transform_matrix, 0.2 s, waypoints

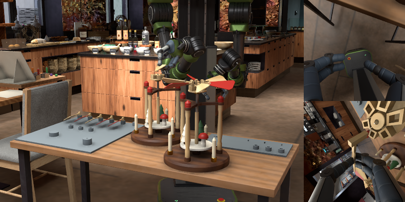R 702 -232 333, 66 -54 -53, -16 59 -79, 0, tips 0 -8 144, 12 6 146, -12 6 146. L 383 40 109, 14 -9 -99, -29 -96 4, 40, tips 0 29 129, 12 -28 131, -12 -28 130. Base. Camera 2404 -277 539, -98 0 -21, 0 100 -1
right matrix: -0.738 -0.156 0.656 0.702 -0.602 0.592 -0.536 -0.232 -0.305 -0.791 -0.531 0.333; gripper: 0.000; thumb: 0.000 -0.008 0.144; index: 0.012 0.006 0.146; middle: -0.012 0.006 0.146
left matrix: 0.946 -0.293 0.136 0.383 -0.283 -0.955 -0.088 0.040 0.155 0.045 -0.987 0.109; gripper: 0.040; thumb: 0.000 0.029 0.129; index: 0.012 -0.028 0.131; middle: -0.012 -0.028 0.130
base: 0.000 0.000 0.000

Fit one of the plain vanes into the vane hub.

right matrix: -0.725 -0.160 0.670 0.708 -0.611 0.598 -0.519 -0.228 -0.318 -0.785 -0.532 0.327; thumb: 0.000 0.009 0.135; index: 0.012 -0.008 0.140; middle: -0.012 -0.007 0.140
left matrix: 0.946 -0.293 0.137 0.383 -0.283 -0.955 -0.088 0.040 0.156 0.044 -0.987 0.109
